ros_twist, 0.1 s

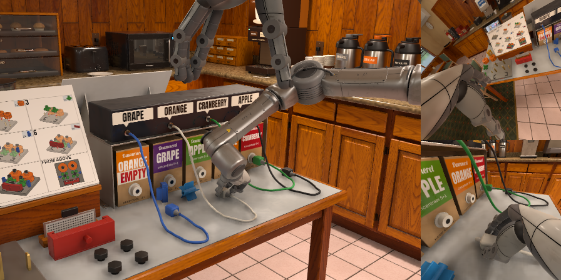R 707 -240 23, 52 -25 -82, -43 -90 0, 28, tips 15 28 135, 26 72 136, 7 71 136, -11 44 71. L 431 492 508, 0 0 -100, -100 0 0, 104, tips 9 10 133, 25 -112 135, 7 -113 135, -11 -113 131. Base. Camera 260 997 580, 36 -89 -28, -93 -38 2

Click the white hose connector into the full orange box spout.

right_twist: {linear: {x: 0.000, y: 0.000, z: 0.000}, angular: {x: 0.00, y: 0.00, z: 0.00}}
right_gripper: {position: 0.013}
right_thumb: {thumb_x: 0.000, thumb_y: 0.030, thumb_z: -0.009}
right_index: {index_x: 0.000, index_y: 0.033, index_z: -0.009}
right_middle: {middle_x: 0.001, middle_y: -0.019, middle_z: -0.007}
right_ring: {ring_x: 0.000, ring_y: 0.000, ring_z: 0.000}
left_twist: {linear: {x: 0.000, y: 0.000, z: 0.000}, angular: {x: 0.00, y: 0.00, z: 0.00}}
left_gripper: {position: 0.104}
left_thumb: {thumb_x: 0.000, thumb_y: 0.000, thumb_z: 0.000}
left_index: {index_x: 0.000, index_y: 0.000, index_z: 0.000}
left_middle: {middle_x: 0.000, middle_y: 0.000, middle_z: 0.000}
left_ring: {ring_x: 0.000, ring_y: 0.000, ring_z: 0.000}
cmd_vel: {linear: {x: 0.000, y: 0.000}, angular: {z: 0.00}}
